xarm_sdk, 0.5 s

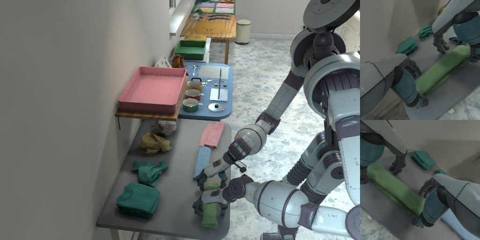R 474 204 780, 2 -1 -100, 98 19 2, 74, tips 21 11 153, 30 106 154, 6 106 154. L 469 364 778, 2 1 -100, -99 16 -2, 75, tips 21 -10 153, 30 -105 154, 6 -106 154. Base. Camera 456 1285 1892, 13 -82 -56, -99 -15 -1
right.set_servo_cartesian([474.0, 204.2, 779.7, 179.0, 1.0, 100.7])
right.set_gripper_position(531)
right.move_thumb(20.8, 10.9, 153.3)
right.move_index(29.7, 105.6, 154.5)
right.move_middle(5.8, 105.5, 154.3)
left.set_servo_cartesian([469.2, 364.5, 778.2, -179.1, 0.4, -99.2])
left.set_gripper_position(534)
left.move_thumb(21.0, -10.2, 153.1)
left.move_index(30.2, -105.1, 154.3)
left.move_middle(6.0, -105.6, 154.4)
base.move(0.0, 0.0, 0.0)

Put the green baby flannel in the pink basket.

right.set_servo_cartesian([474.2, 204.0, 764.0, 178.9, 0.9, 100.8])
right.set_gripper_position(534)
right.move_thumb(20.9, 10.6, 153.2)
right.move_index(29.7, 105.8, 154.5)
right.move_middle(5.9, 105.5, 154.3)
left.set_servo_cartesian([469.1, 365.1, 762.7, -179.0, 0.5, -99.2])
left.set_gripper_position(536)
left.move_thumb(21.1, -10.7, 153.0)
left.move_index(30.1, -105.1, 154.3)
left.move_middle(6.1, -105.0, 154.5)
